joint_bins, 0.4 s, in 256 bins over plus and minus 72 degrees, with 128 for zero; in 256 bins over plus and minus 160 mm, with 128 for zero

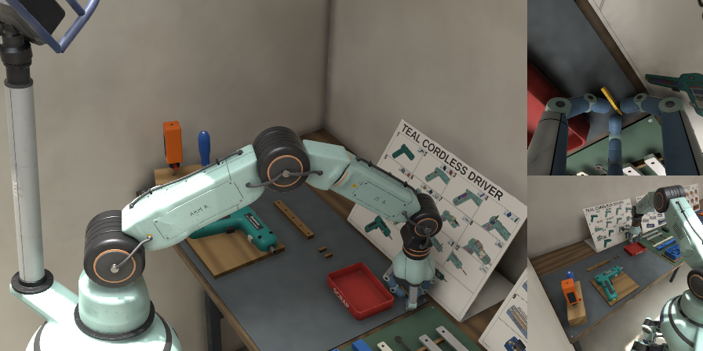R joints 42 51 68 8 54 40, 449 -423 -1, 1 0 -100, 7 -100 0, 16, tips 0 -16 132, 14 8 132, -14 8 132. Torso joints 256. Base. Camera -714 -932 1263, 63 50 -59, 63 -78 0

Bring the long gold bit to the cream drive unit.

128 128 128 128 128 128 15 128 132 128 124 127 128 131 126 128 128 128 128 128
